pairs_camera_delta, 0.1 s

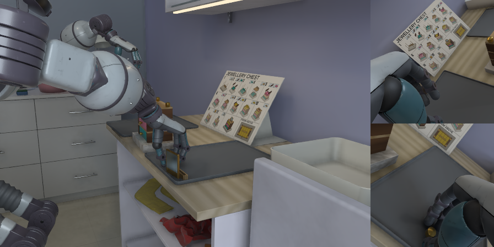R -50 118 1073, 0 97 23, 84 -13 53, 21, tips 21 37 153, 34 78 155, 9 78 154. L -273 -254 1581, 5 97 23, -100 3 9, 28, tips 22 -34 153, 34 -83 155, 9 -82 154. Base. Camera 388, 0 -97 -23

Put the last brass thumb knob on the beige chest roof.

R: grip=-8 thumb thumb_x=+0 thumb_y=+3 thumb_z=+0 index index_x=+0 index_y=-5 index_z=+0 middle middle_x=+0 middle_y=-4 middle_z=+0 | L: grip=+1 thumb thumb_x=+0 thumb_y=+0 thumb_z=+0 index index_x=+0 index_y=+0 index_z=+0 middle middle_x=+0 middle_y=+0 middle_z=+0 | base forward=+0 left=+0 turn_left=+0.0
